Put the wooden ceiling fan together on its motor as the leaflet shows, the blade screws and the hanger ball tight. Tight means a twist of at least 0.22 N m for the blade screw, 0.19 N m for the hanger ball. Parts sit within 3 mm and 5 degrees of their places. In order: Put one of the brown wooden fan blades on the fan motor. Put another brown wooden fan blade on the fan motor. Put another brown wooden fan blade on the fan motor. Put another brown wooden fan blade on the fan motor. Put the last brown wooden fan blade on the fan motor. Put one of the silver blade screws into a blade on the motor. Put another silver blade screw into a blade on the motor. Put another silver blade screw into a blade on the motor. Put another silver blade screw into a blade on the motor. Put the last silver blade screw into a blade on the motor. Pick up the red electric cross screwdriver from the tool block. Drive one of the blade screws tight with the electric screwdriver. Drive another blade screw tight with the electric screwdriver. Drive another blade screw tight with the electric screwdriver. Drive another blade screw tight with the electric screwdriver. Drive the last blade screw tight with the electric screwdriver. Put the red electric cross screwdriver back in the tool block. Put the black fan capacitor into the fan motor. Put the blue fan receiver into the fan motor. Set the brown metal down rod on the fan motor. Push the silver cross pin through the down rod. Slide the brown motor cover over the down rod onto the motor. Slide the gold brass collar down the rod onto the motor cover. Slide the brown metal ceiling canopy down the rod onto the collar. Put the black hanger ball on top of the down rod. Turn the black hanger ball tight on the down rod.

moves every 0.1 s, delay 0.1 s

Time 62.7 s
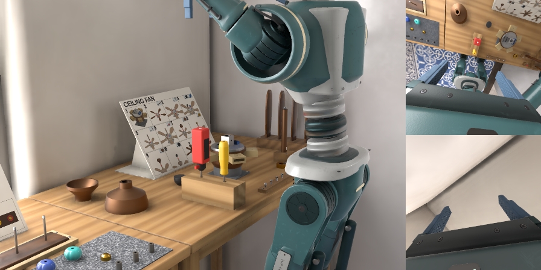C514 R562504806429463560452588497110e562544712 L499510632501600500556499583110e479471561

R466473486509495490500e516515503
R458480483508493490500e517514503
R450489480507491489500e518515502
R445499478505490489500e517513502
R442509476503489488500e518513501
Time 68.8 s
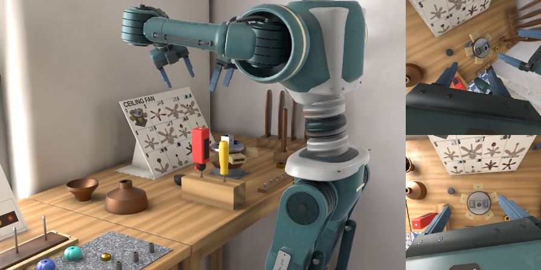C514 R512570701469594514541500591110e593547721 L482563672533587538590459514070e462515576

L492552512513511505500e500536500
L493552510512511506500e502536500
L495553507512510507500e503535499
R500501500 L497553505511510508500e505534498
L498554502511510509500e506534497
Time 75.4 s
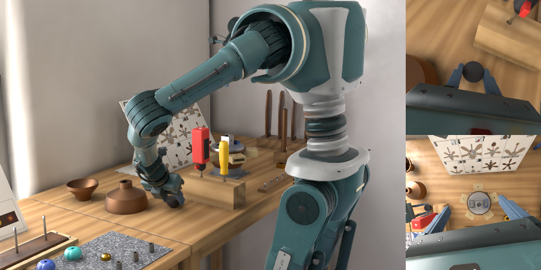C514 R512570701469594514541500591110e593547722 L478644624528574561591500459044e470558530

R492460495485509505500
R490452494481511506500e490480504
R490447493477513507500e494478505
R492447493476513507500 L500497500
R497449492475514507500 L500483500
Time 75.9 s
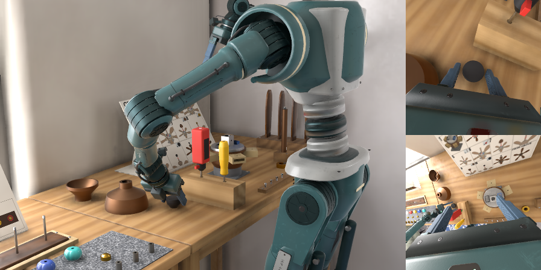C514 R508549698461592492555530578100e589540723 L478644624528574561591500459058e470559530

R502455492475515507500 L499466501
R508463493475515506500 L497454502498499498500
R514469494474514506500 L495448503496496496500e490468493
R519476495474514506500 L490448503493492494500
R523482495475515505500 L485449501490490493500
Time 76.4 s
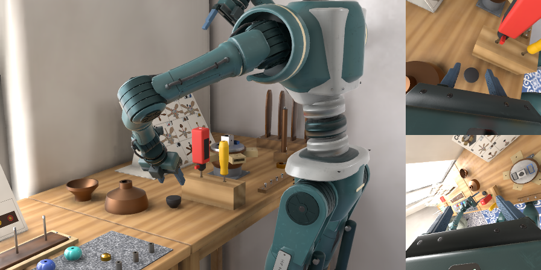C514 R510527695446576464566565538100e592538724 L477626625528575560592496462058e467548526

R526488497475515504500e543514495 L479451495489487495500
R529494499475514503500e551514491 L475454489489485498500
R530500501477512503500e556512486 L476462486490485500500
R528503501481511502500e547512484 L479469486491486501500
R526505501483510501500e529527481 L480472485492487501500
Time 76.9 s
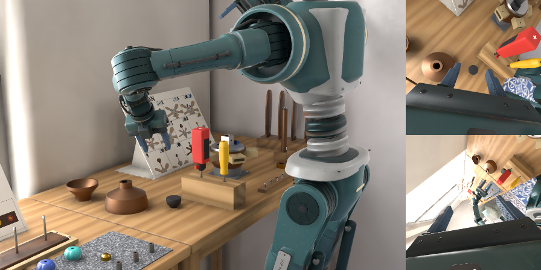C514 R525521694429552452564576487100e618544721 L466601621520584551598485487058e465533521

R528509503483510500500e518542476 L478472483493486502500
R531513505482511500500 L478472481493484503500
R535517507481512500500 L478471478493483503500
R540521510480513500500 L477469473493480504500
R544526513479514499500 L477469471493479504500
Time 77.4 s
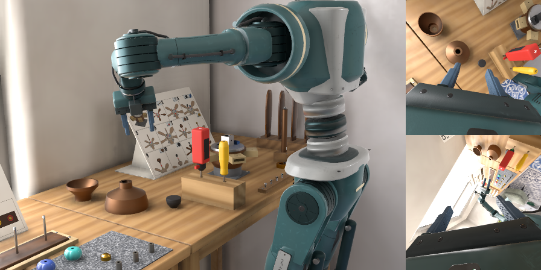C514 R541526696419535453557566450100e630565706 L454585611503590542598489516058e468525515

R545530514480514498500 L480472474494481504500
R543531514482513498500 L485478479496485504500
R542533516483513497500 L488483483497488503500
R540534517484513497500 L492489488497492502500
R540535518485513497500 L496495495498496501500
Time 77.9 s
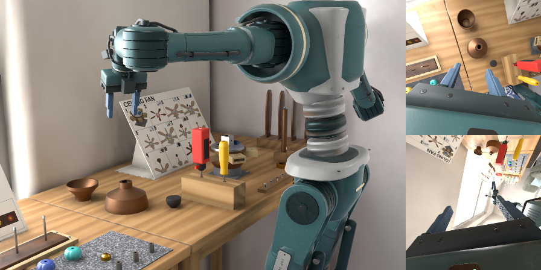C514 R565541704409523466540541418100e637584679 L445572598485594532588498547058e473521508

R540537520486513496500 L499499499
R539537521487513496500e513501469 L501500500500500500500
R538537521488513496500e517496472
R537537522489513496500e521490475 L500500500
R537537524490514496500e516490481
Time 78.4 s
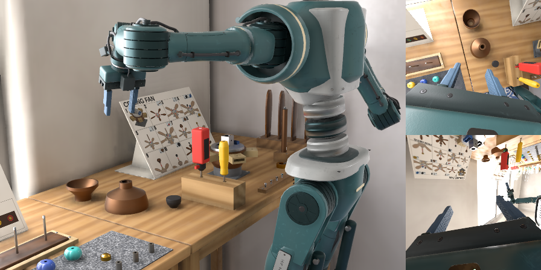C514 R586559715404522484520516403100e644586660 L444571597483594530586500550058e473521507

R537538525491515495500
R536538526492515495500
R534537529493515495500
R533537532494516494500
R531536534495518494500
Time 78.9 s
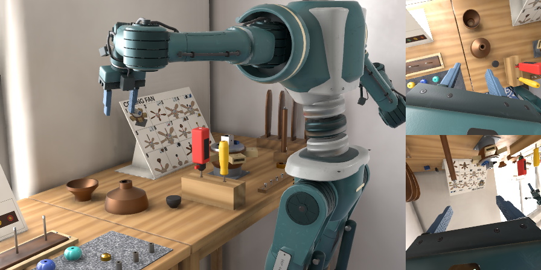C514 R605579729404529506494499400100e650583654 L444571597483594530586500550058e473521507

R530536535497519494500
R529536538499519494500
R527535540499519493500
R525532538499518493500
R522527532500516494500
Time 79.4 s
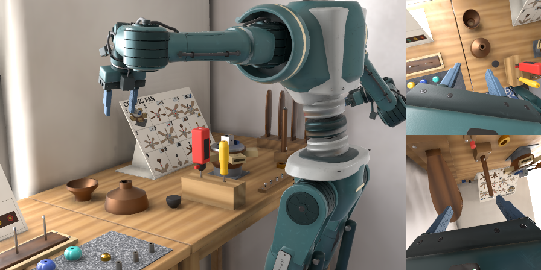C514 R621598748415540534461496408100e649583657 L444571597483594530586500550058e473521507

R517521525501512496500
R511514518500509497500
R505506509
hold
hold
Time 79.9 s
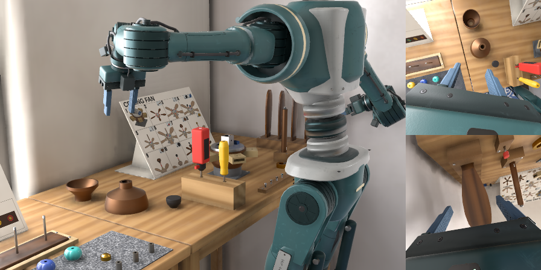C514 R629608760426545550444499417100e647584661 L444571597483594530586500550058e473521507

R499500500
hold
hold
R499500500
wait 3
R489506507501500500500
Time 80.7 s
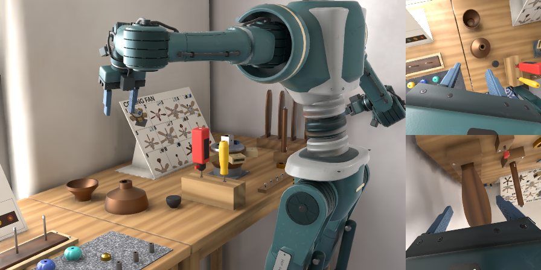C514 R629608760426545550444499417100e647584661 L444571597483594530586500550058e473521507

R479513513501501499500
R475515516
R478514515
R482511513
R486509510
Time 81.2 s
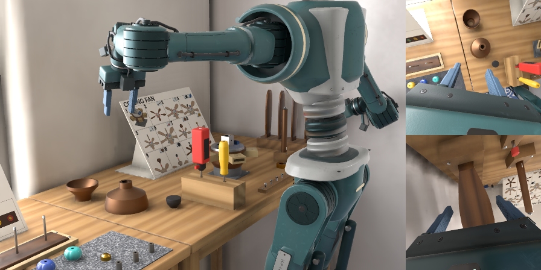C514 R619614766427545551443500418100e642586665 L444571597483594530586500550058e473521507

R492505506
hold
hold
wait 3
R501500499
hold
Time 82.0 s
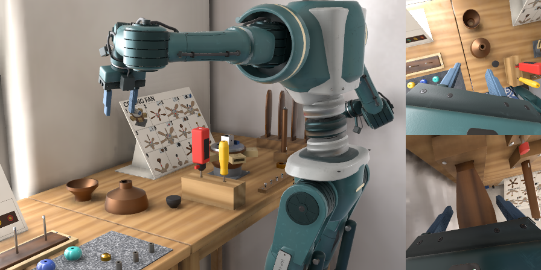C514 R616617768427546551443500418100e640587667 L444571597483594530586500550058e473521507

hold
hold
R500500500500500500460
R500500500500500500460
R500500500500500500460
R500500500500500500460
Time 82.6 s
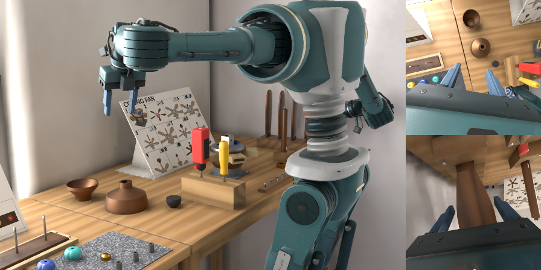C514 R616617768427546551443500418086e640587667 L444571597483594530586500550058e473521507

R500500500500500500460
R500500500500500500490
R500490500500500500490
R500473500500500500490
R499461498503497498500
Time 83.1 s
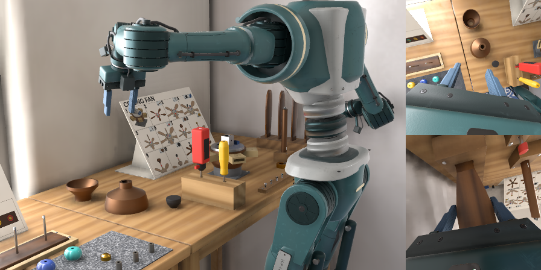C514 R616615768427546551443500418076e640587667 L444571597483594530586500550058e473521507

R497459495507493494500
R495464490510489489500
R494470487514485485500
R493475485516483483500
R493477484516482483500
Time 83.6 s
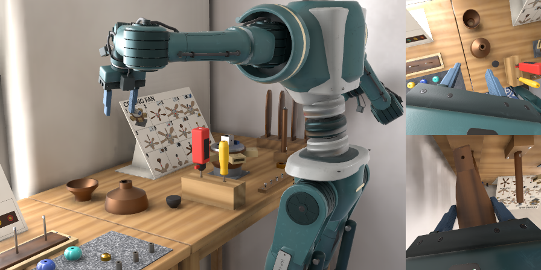C514 R614596764427550547457520412076e647582666 L444571597483594530586500550058e473521507

R493477484516481483500
R494477485517480484500
R495477484517480484500
R496478484516480484500
R496479484516480485500
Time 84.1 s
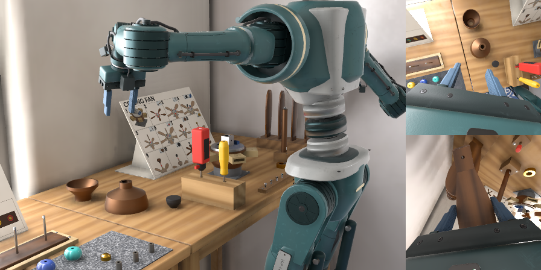C514 R611584756429559538500555417076e654577665 L444571597483594530586500550058e473521507

R496480485516479486500
R496482484516478486500
R497483484515478486500
R497485484515478487500
R496487484515477487500
